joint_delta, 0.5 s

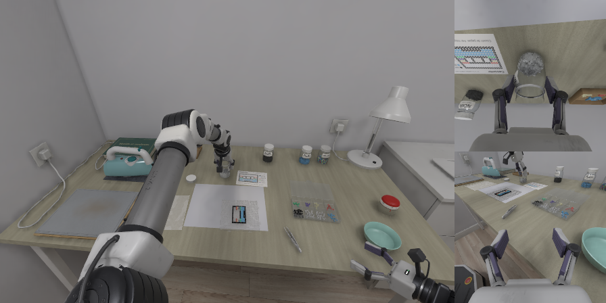R joints 95 -13 58 94 -71 37, 654 94 63, 3 97 -25, 100 -3 0, 82. L joints 113 44 55 -27 -32 16, 623 709 59, 29 24 -93, -64 76 0, 57. Torso joints 589. Camera 113 72 672, 53 65 -55, 77 -64 0

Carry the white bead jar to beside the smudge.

R500500499500500500500 L635482666302503688494
